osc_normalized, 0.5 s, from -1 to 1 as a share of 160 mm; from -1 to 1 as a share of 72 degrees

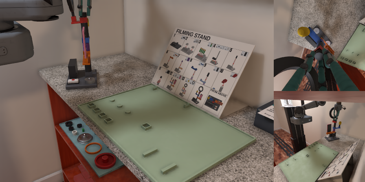R 486 323 1222, -9 5 -99, 90 -43 -10, 31. Camera -2 -810 1386, 52 74 -43, 82 -57 -1

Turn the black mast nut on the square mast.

[0.000, 0.003, -0.124, 0.003, -0.002, 0.008, 0.67]
